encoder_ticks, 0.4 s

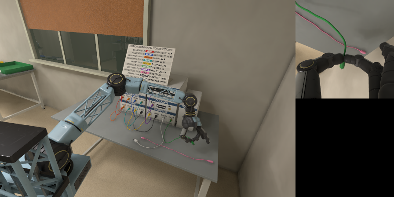R joints 17 66 -77 82 51 69 -21, 426 -685 110, -23 -19 -95, 35 -93 10, 0, tips 0 -14 158, 30 97 175, 0 7 160, -30 95 176. Torso joints 395. Base. Camera -340 -492 774, 88 13 -45, 16 -99 4
2241,2800,1177,2987,2625,2838,1812,0,0,-14,158,30,97,175,0,7,160,-30,95,176,395,0,0,2048

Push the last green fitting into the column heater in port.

2176,2670,1230,3111,2615,2697,1423,0,0,2,148,30,95,176,0,-16,143,-30,95,176,396,0,0,2048
